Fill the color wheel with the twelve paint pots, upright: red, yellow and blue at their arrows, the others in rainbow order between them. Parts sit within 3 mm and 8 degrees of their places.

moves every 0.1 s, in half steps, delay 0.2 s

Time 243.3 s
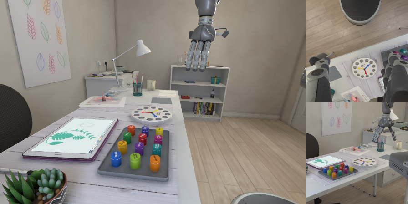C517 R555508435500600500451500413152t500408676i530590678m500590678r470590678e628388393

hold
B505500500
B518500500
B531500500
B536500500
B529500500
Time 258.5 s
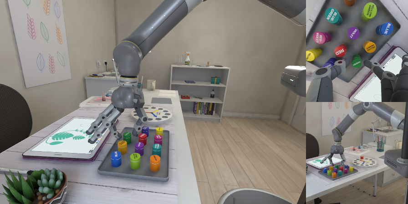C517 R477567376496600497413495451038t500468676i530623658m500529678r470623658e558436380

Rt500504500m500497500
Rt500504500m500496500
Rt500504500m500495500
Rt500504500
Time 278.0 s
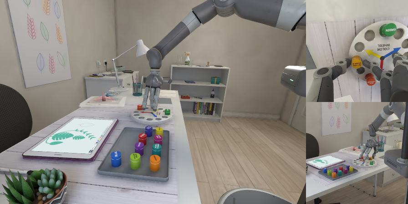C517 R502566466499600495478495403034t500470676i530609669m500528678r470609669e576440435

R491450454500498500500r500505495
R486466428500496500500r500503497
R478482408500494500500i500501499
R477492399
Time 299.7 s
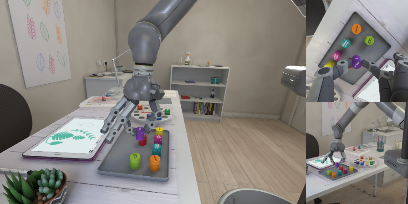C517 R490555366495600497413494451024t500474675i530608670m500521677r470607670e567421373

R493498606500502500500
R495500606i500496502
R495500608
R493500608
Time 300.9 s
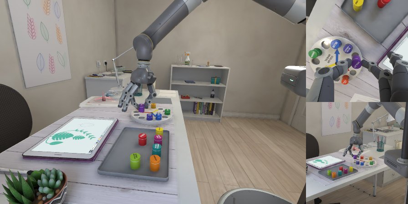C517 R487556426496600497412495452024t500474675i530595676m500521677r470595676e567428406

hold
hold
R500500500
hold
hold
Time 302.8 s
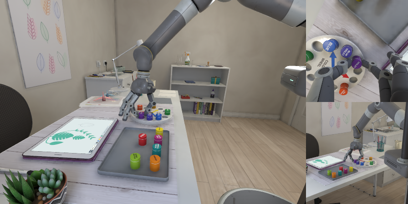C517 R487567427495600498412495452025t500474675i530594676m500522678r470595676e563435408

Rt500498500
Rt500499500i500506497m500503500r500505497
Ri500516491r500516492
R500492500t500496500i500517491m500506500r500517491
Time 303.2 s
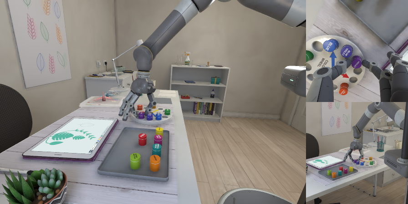C517 R487567427495600498412495452030t500471675i530594676m500525678r470595676e563435408

R500480500i500516490m500505500r500520487
R504462493i500514491r500515489
R510448478i500512491m500502500r500512491
R518452453i500509493r500507494
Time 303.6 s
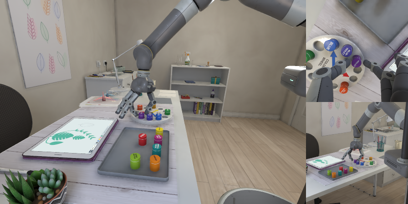C517 R486565427495600498412495452038t500468675i530611667m500529678r470612667e564434407

R528468425i500504496e518450453
R535484406i500504496e516454444
R536492400500498500500i500503497e516462446
R538498400i500504496
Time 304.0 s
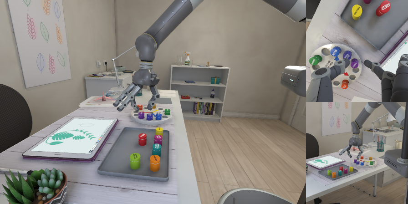C517 R490555417495600498412494452041t500467675i530622659m500531678r470623658e568423401

R538500400
R537504404
R533510412i500505496
R528514425499498498500
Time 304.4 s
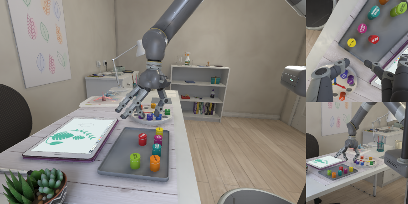C517 R499554394495600498413494452041t500467675i530622660m500531678r470624657e572415389

R522516440i500503497
R517516457
R511514474
R505510487
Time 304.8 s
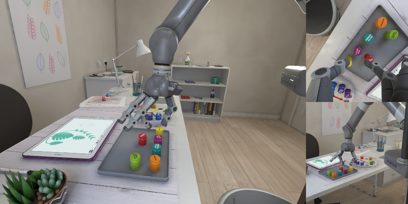C517 R505557377495600497413495451041t500467675i530625656m500531678r470624657e573413380

R501506496
R500504500
hold
hold
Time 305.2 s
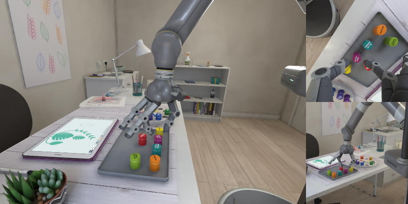C517 R506560373496600497413495451041t500467675i530625656m500531678r470624657e572414378

hold
R500512500
R500524500
R500530500
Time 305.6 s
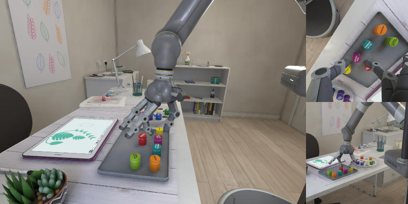C517 R506560373495600497413495451041t500467675i530625656m500531678r470624657e572414378

R498528499t500502500m500498500
R500522500i500498502m500495499r500499501
R500514500i500500501m500498500r500501500
R500506500t500504499i500498502m500494498r500499501
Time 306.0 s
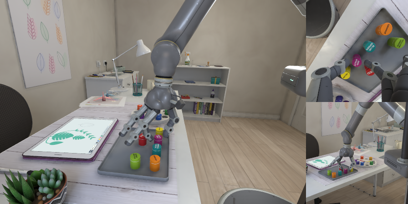C517 R506567373496600497413495451040t500467675i530625656m500531678r470624657e569418378

Rt500499500i500500499m500501500r500501500
Rt500500501
Rt500502501i500502498m500498501
Rt500504501
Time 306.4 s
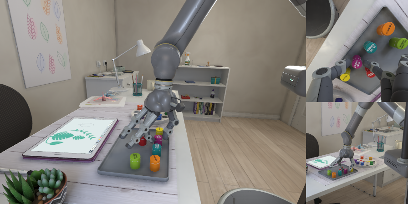C517 R506568373496600497413495451035t500469675i530622660m500527677r470625657e568419378

Rt500505500
Rt500505500m500496500
Rt500502499r500501499
Rt500506498i500501499m500491497r500499501
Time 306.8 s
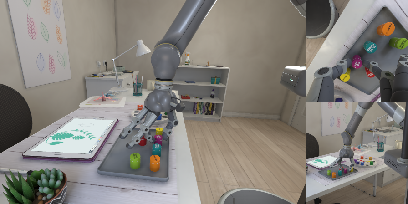C517 R506568373496600497413495451029t500472676i530621660m500525678r470624658e568419378

Rt500511496i500497502m500484494r500495504
Rt500513496i500493505m500480493r500492507
R500498500i500493506m500482494r500491507
R500486500t500513496i500495503m500482494r500492506
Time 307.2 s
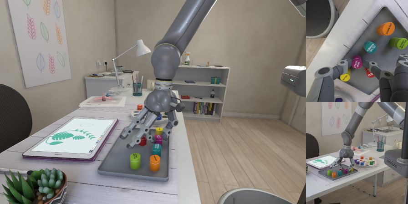C517 R506568373496600497413495451024t500475675i530617663m500522677r470620661e568419378

R499468502i500498501r500492506
R497448510500504500500t500512496i500497502m500481493r500492505
R492438523500508500500i500493504
R478448552500512500500
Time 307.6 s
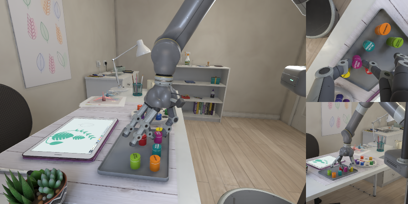C517 R506563373495600497413495451024t500475675i530609669m500522677r470611668e569417378

R464464582500516500500i500496503r500495502
R458482597500518500500i500495502r500494503
R458494599500518500500i500497501r500494503
R456498598500518500500i500500499r500493503
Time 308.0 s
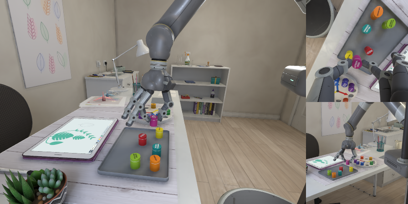C517 R500553387495600498408494461024t500475675i530604672m500522677r470603672e573413383

R456500598500518500500i500497501
R458500599500518500500i500495502r500496502
R460502599500518500500
R461504593501518502500
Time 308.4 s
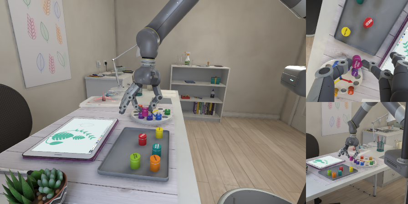C517 R491553409495600498404495474024t500475675i530600674m500522677r470596675e569419393

R464508584501516502500
R470510567500512500500
R478514552500510500500
R485512535
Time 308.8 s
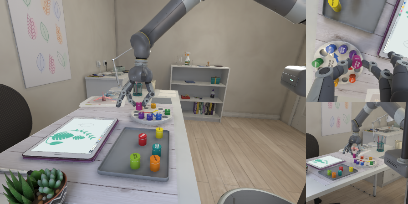C517 R483554429495600499401495487024t500475675i530596675m500522677r470595676e565429402

R491508520501504502500
R496506507
R499506502
hold
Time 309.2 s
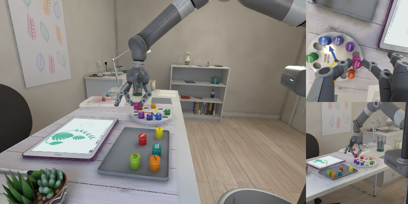C517 R480556436495600499401495491024t500475675i530596676m500522677r470595676e562436406

hold
hold
R501518498
R501536498
R501540498
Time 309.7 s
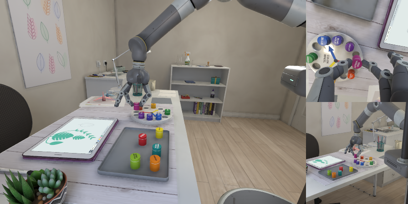C517 R480557436495600499401494491024t500475675i530596676m500522677r470595676e562436406

R500530500
R500522500
R500516500
hold
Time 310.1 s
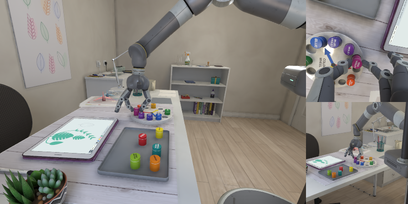C517 R480564435495600499401495491024t500475675i530596676m500522677r470595676e560440407

R500502500
hold
hold
Rt500506498m500490497
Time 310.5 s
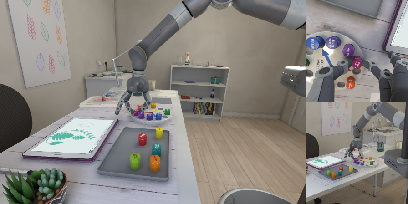C517 R480567435495600499401495491024t500475675i530596676m500522677r470595676e560442407

Rt500501500m500499500
Rt500498500m500501500
Rt500497500m500503500
Rt500497500
hold
